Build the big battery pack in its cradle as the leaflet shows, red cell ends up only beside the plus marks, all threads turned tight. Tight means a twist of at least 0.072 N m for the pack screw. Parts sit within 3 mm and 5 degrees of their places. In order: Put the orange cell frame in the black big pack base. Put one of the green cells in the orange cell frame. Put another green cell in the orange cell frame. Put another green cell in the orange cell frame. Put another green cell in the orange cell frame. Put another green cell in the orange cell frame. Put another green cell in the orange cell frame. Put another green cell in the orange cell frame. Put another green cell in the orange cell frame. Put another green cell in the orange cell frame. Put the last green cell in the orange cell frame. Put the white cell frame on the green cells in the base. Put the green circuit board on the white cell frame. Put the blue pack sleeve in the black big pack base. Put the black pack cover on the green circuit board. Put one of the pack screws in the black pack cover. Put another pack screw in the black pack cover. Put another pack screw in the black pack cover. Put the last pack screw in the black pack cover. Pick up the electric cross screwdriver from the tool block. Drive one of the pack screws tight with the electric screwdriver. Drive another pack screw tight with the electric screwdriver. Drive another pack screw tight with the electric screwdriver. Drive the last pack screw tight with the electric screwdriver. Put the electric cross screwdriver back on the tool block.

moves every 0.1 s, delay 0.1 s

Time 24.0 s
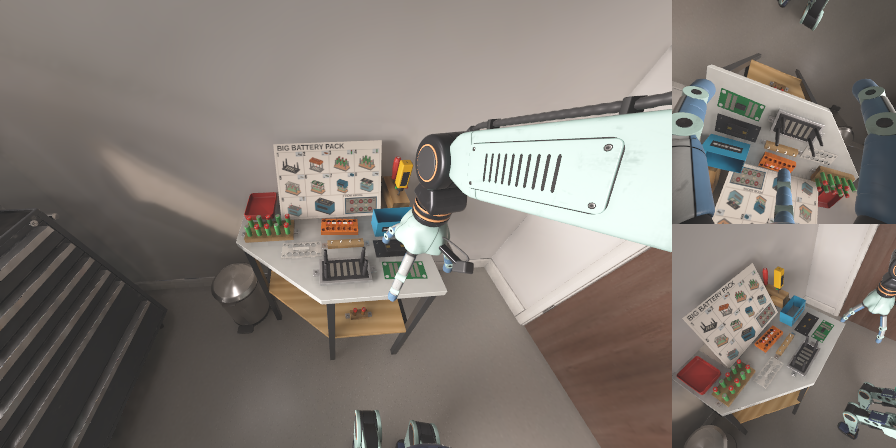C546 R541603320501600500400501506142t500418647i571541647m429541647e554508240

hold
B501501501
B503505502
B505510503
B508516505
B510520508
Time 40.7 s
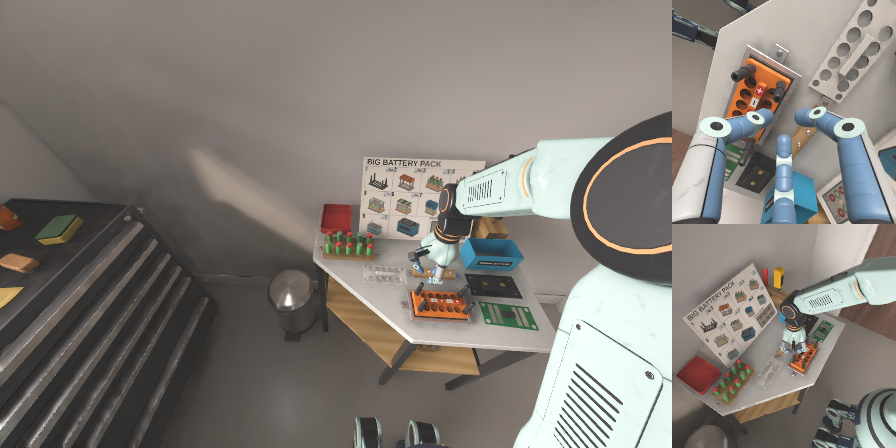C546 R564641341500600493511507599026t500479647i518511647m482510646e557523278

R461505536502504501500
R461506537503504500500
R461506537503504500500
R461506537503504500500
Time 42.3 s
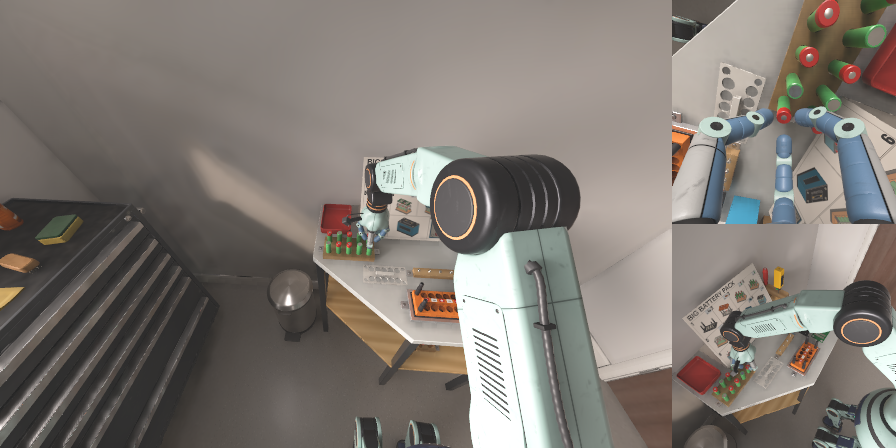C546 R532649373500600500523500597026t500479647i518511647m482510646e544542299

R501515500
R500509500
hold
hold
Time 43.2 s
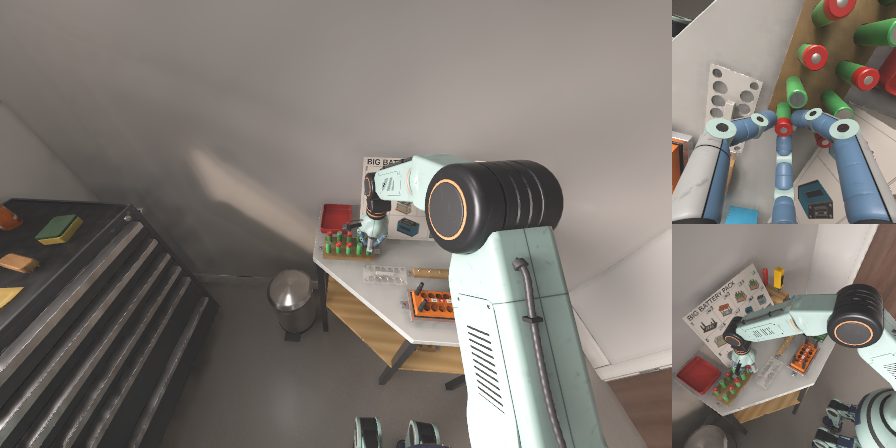C546 R532653373500600500523500597017t500484647i514508647m486509647e544544300

Rt500501499i498499499m502499499
Rt500504497i494496496m506497496
Rt500508496i490494494m510494494
Rt500509496i489494493m511494494
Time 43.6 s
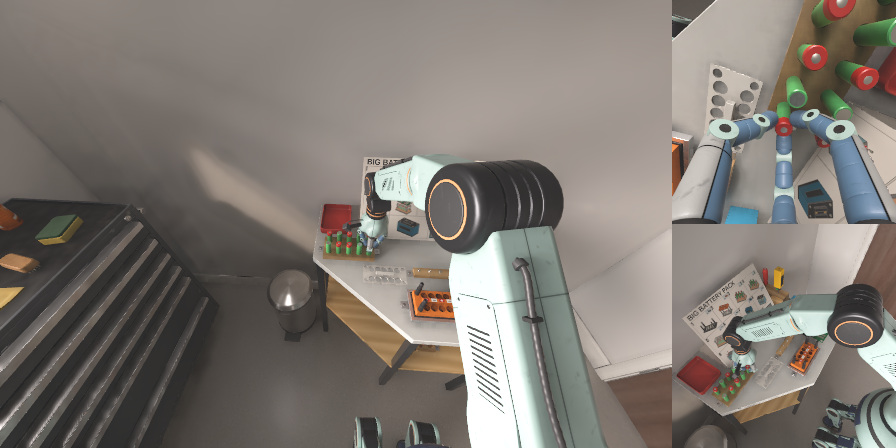C546 R532653373500600500523500597014t500485646i513507647m487508646e544544300

hold
hold
R500489500
R501476499
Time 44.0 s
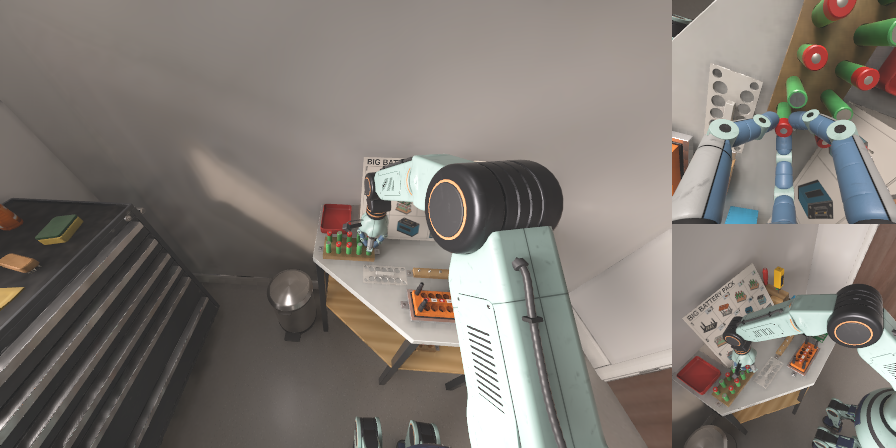C546 R532653373500600500523500597013t500486646i512507646m487508646e544543300

R505466492
R511462484
R519468473
R525477464
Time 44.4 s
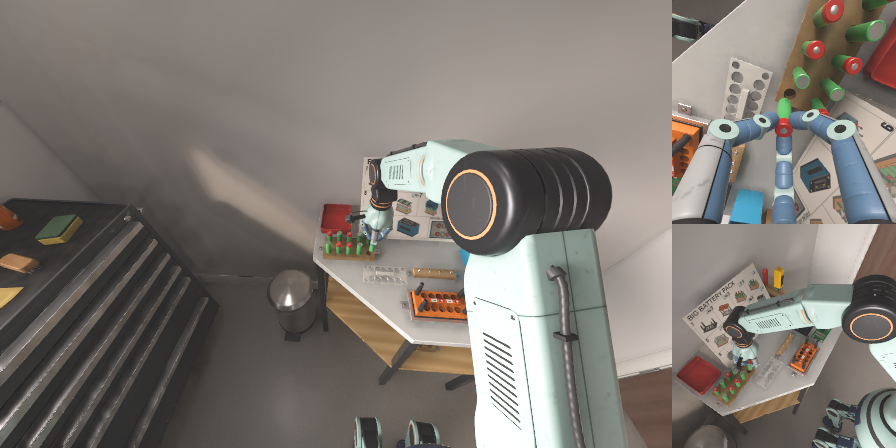C546 R536638368500600500523499597013t500486646i512507646m487508646e547532290

R528484460
R530487458
R530488457
R529488458
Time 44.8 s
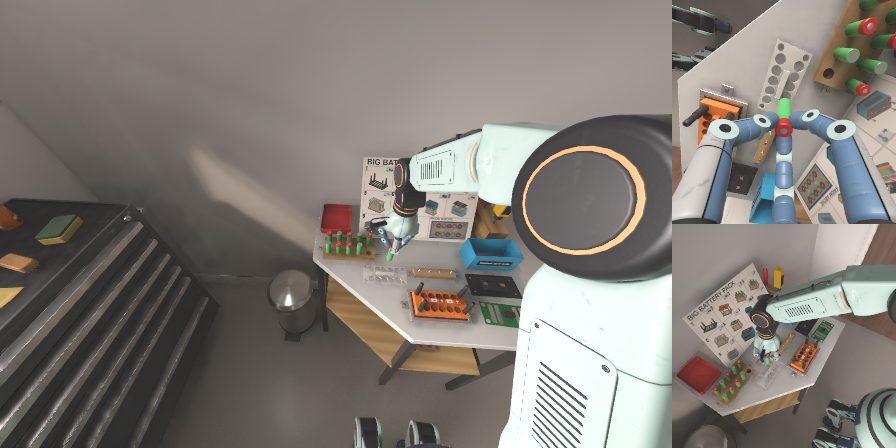C546 R548631350500600501523499597013t500486646i512507646m487508646e553520274

R530488458
R530489458
R529494459
R526501462
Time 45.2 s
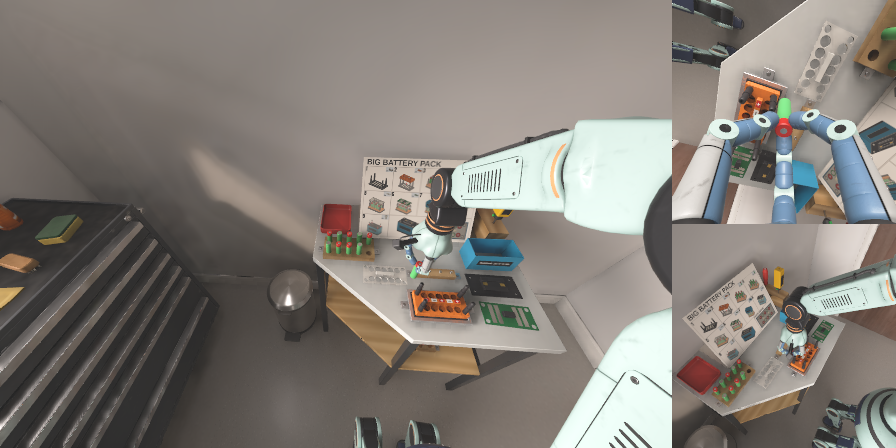C546 R561626332500600501523499597013t500486646i512507646m487508646e556513258

R519514473
R511526485
R505531494
R502530498
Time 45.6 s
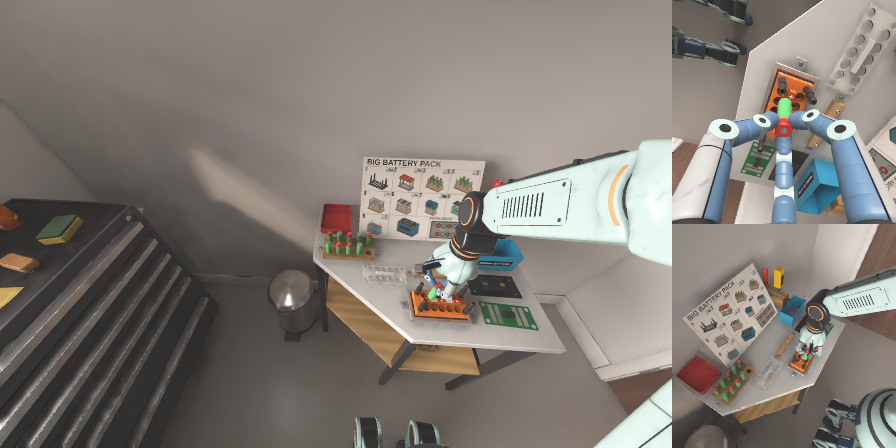C546 R568634321500600500523500597013t500486646i512507646m487508646e557513258

R500525500
R500518500i490495495m510494494
R500510500
hold
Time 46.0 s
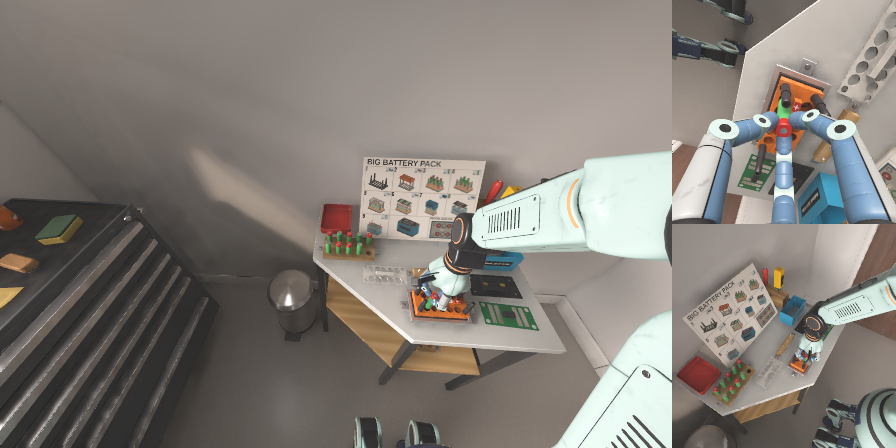C546 R568644321500600499523501597013t500486646i512507646m487508646e558516265

hold
hold
R500501500500500499500
R499503501499500497500
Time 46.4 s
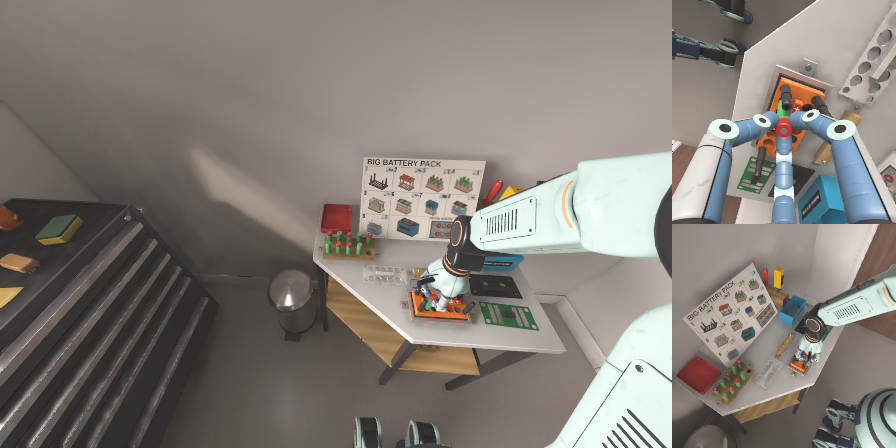C546 R568644321501600500523500597013t500486646i512507646m487508646e558516265

R499505501499500497500
R499506501
R500506500
R500505499
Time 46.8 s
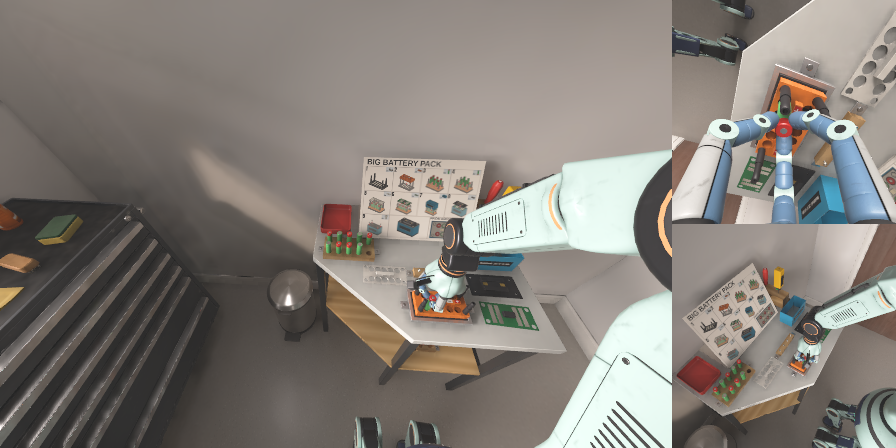C546 R568646321503600499523501597013t500486646i512507646m487508646e558517267

R500505499
R500505500
R500505500
R500506500
